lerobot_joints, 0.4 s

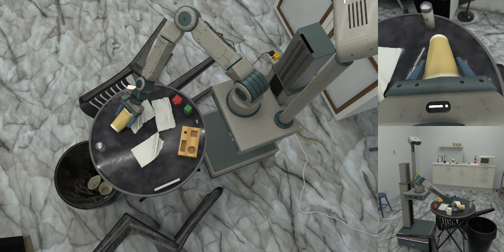R joints 70 72 54 109 28 -6 74, 625 -158 745, 69 31 -65, 40 -91 0, 77. Torso joints 463. Base. Camera 498 395 2058, -12 -29 -95, -93 36 1
{"j1.pos": 70.1, "j2.pos": 72.5, "j3.pos": 54.1, "j4.pos": 109.3, "j5.pos": 27.5, "j6.pos": -5.6, "j7.pos": 74.4, "grip.pos": 70, "t1.pos": 462.7, "forward.pos": 0.0, "left.pos": 0.0, "turn_left.pos": 0.0}

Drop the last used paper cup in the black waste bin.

{"j1.pos": 69.8, "j2.pos": 69.6, "j3.pos": 54.4, "j4.pos": 110.1, "j5.pos": 29.0, "j6.pos": -4.8, "j7.pos": 75.4, "grip.pos": 67, "t1.pos": 462.7, "forward.pos": 0.0, "left.pos": 0.0, "turn_left.pos": 0.0}
